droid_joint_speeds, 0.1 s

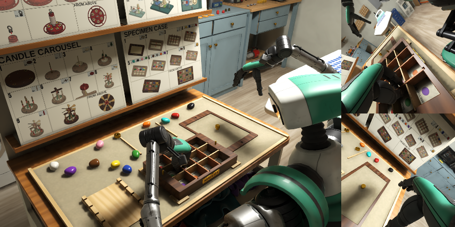R joints 145 73 -83 120 91 -92 47, 497 -255 185, 2 1 -100, 100 1 2, 96, tips 15 -12 123, 21 106 124, 4 106 125, -13 107 122, -28 104 102. L joints 82 69 -44 118 115 -77 -49, 476 170 42, 14 -9 -99, 6 99 -8, 0, tips 15 -38 125, 24 -53 126, 6 -53 126, -10 -43 56, -22 -42 51. Torso joints 81. Base. Camera -51 763 709, 60 -62 -50, -72 -70 1

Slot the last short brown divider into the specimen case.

[0.00, 0.00, 0.00, 0.00, 0.00, 0.00, 0.00, 0.00, 0.000, 0.000, 0.000, 0.000, 0.000, 0.000, 0.000, 0.000, 0.000, 0.000, 0.000, 0.000, 0.000, 0.000, 0.000, 0.09, 0.03, -0.07, 0.00, 0.05, 0.01, 0.00, 0.99, 0.000, 0.000, 0.000, 0.000, -0.009, 0.001, 0.000, 0.000, 0.000, 0.000, 0.000, 0.000, 0.000, 0.000, 0.000, 0.000, 0.000, 0.000, 0.00]
